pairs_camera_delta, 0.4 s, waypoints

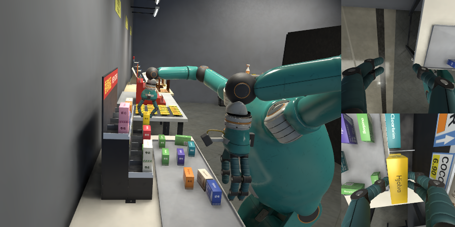R -138 7 1546, -16 97 20, -98 -13 -14, 31, tips 0 -25 146, 12 24 146, -12 24 147. L 144 174 653, -6 98 21, -11 -22 97, 62, tips 0 40 145, 12 -39 146, -12 -39 146. Base. Camera 1293, 6 -97 -21

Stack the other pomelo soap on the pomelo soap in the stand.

R: position x=-4 y=+0 z=+0 rotation rx=+0.3 ry=-0.1 rz=+0.3 grip=-13 thumb thumb_x=+0 thumb_y=+10 thumb_z=-3 index index_x=+0 index_y=-6 index_z=-2 middle middle_x=+0 middle_y=-7 middle_z=-2 | L: position x=+0 y=-1 z=-1 rotation rx=+0.2 ry=+0.5 rz=+0.4 grip=+1 thumb thumb_x=+0 thumb_y=-1 thumb_z=+1 index index_x=+0 index_y=+1 index_z=+1 middle middle_x=+0 middle_y=+1 middle_z=+1 | base forward=-1 left=+0 turn_left=+0.0
